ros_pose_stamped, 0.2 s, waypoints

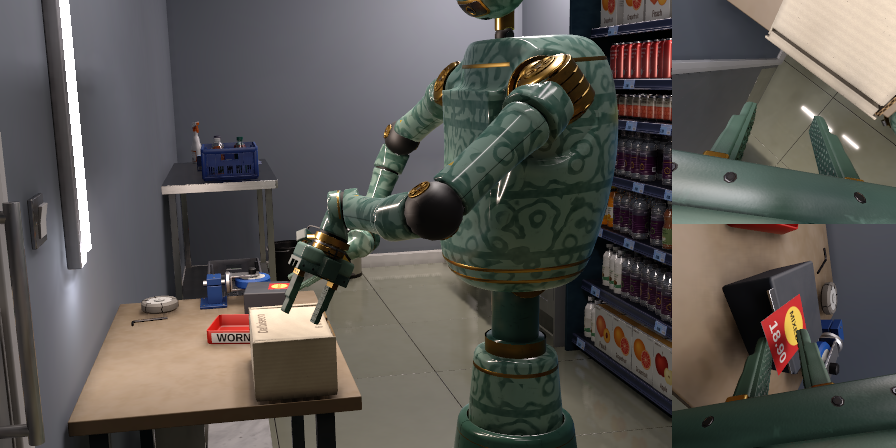R 389 -544 887, 85 -16 -50, 49 -9 87, 26. L 459 80 986, 45 11 -88, -85 -23 -47, 55. Base. Camera 651 1542 1417, -17 -97 -18, -98 18 -4
right_pose: {position: {x: 0.3888, y: -0.5438, z: 0.8873}, orientation: {x: 0.666, y: 0.554, z: 0.321, w: 0.384}}
right_gripper: {position: 0.0262}
left_pose: {position: {x: 0.4593, y: 0.0804, z: 0.9860}, orientation: {x: -0.770, y: 0.591, z: -0.150, w: 0.189}}
left_gripper: {position: 0.0550}
base: {forward: 0.0000, left: 0.0000, turn_left: 0.000}

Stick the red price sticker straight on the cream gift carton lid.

right_pose: {position: {x: 0.3886, y: -0.5438, z: 0.8873}, orientation: {x: 0.665, y: 0.554, z: 0.321, w: 0.384}}
right_gripper: {position: 0.0002}
base: {forward: 0.0000, left: -0.0001, turn_left: 0.000}
